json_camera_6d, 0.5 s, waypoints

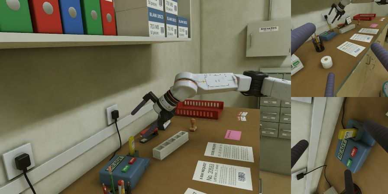R -5 115 882, -64 65 41, 65 15 75, 116. L 205 188 186, -20 -14 97, 97 -20 17, 116. Camera 1311, -6 -97 -23
{"right": {"position": [-0.005, 0.115, 0.882], "rotation": [-0.422, -0.744, 0.519, 0.646, 0.155, 0.748], "gripper": 0.116}, "left": {"position": [0.205, 0.188, 0.186], "rotation": [-0.170, -0.970, -0.175, 0.966, -0.199, 0.165], "gripper": 0.116}}

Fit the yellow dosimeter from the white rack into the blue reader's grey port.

{"right": {"position": [-0.002, 0.111, 0.880], "rotation": [-0.423, -0.742, 0.519, 0.649, 0.151, 0.745], "gripper": 0.116}, "left": {"position": [0.205, 0.188, 0.186], "rotation": [-0.169, -0.970, -0.176, 0.966, -0.199, 0.166], "gripper": 0.116}}
